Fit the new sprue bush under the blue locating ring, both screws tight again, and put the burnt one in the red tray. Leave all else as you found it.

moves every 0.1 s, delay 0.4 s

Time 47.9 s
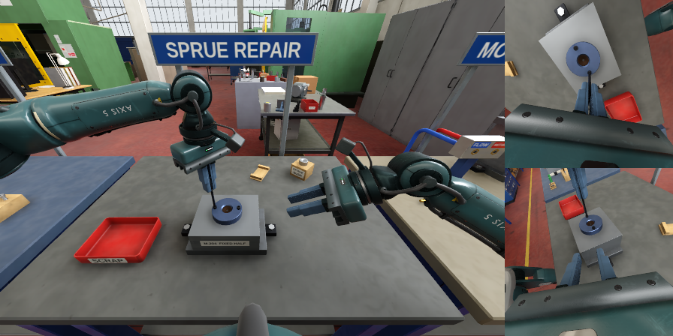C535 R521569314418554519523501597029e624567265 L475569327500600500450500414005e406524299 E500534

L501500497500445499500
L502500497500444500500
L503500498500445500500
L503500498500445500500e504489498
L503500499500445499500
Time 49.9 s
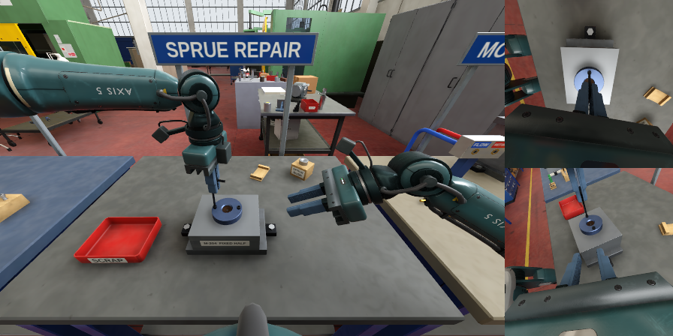C535 R521568314418554519523501597029e624567265 L478568326500600500520500598005e410507294 E500534

L499493499500528500500
L499496497500546501500e497505501
L498498497500555500500e496507502
L497498498500557500500
L496498498500557500500
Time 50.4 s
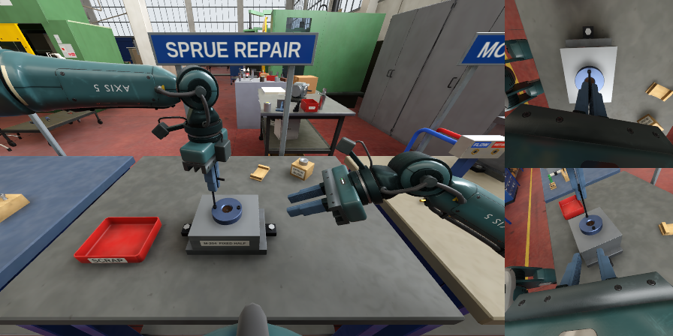C535 R521568314418554519523501597029e624567265 L478566326500600500537500593005e410508294 E500534

L497498499500557500500
L497498499500558500500
L497499500500557500500
L497499501500557500500e497507501
L497499502500557500500
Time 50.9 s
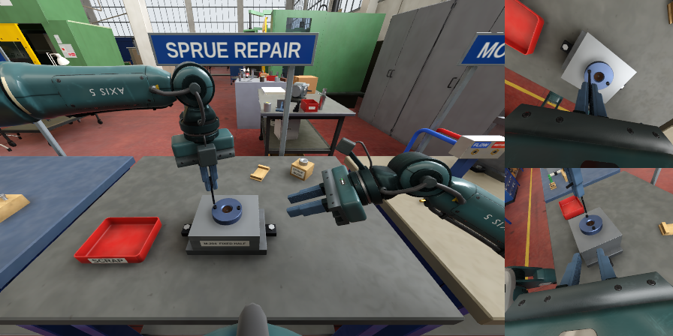C535 R521569314418554519523501597029e624567265 L477565324500600500598500518005e407513295 E500534

L497498502500558501500
L498499502500558500500
L499500503500557500500
L499500503500557500500
L500500503500558500500e502506503
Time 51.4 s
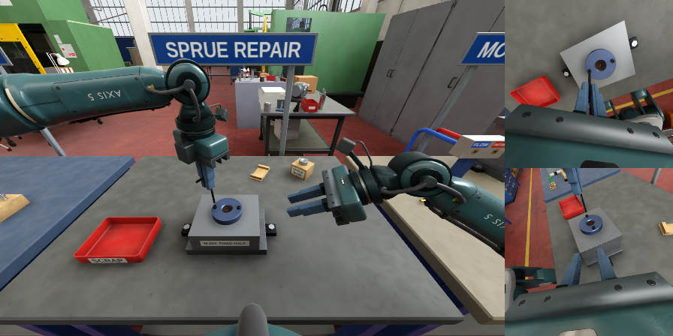C535 R521568314418554519523501597029e624567265 L475565325500600500573500432005e406517296 E500534

L500500503500558500500
L501500503500558500500
L502500503500557500500
L503500503500557500500
L503500502500558501500
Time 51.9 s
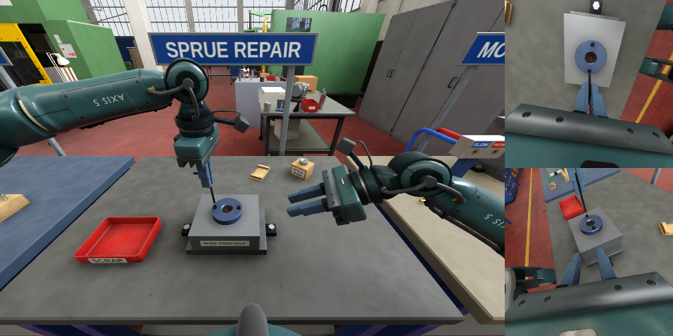C535 R521568314418554519523501597029e624567265 L475564326500600500478500402005e406522298 E500534

L503500501500558501500e503501502
L503500501500558500500e502493499
L504500500500558500500
L504500499500557500500
L503500499500557500500e503505503
